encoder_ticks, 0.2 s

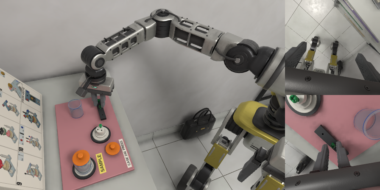R joints 11 92 -20 83 94 -81 -37, 348 -580 57, 1 0 -100, 48 -87 0, 18. L joints 110 8 -84 84 -71 100 -101, 403 -27 251, 0 0 -100, 0 -100 0, 110. Torso joints 404. Base. Camera 666 -169 620, -59 -39 -71, -61 79 7
2173,3100,1823,2991,3112,1123,1627,18,3303,2143,1089,3006,1245,3188,894,110,404,0,0,2048

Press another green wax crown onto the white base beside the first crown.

2173,3095,1823,2990,3106,1124,1628,18,3303,2143,1089,3006,1245,3188,894,110,404,0,0,2048
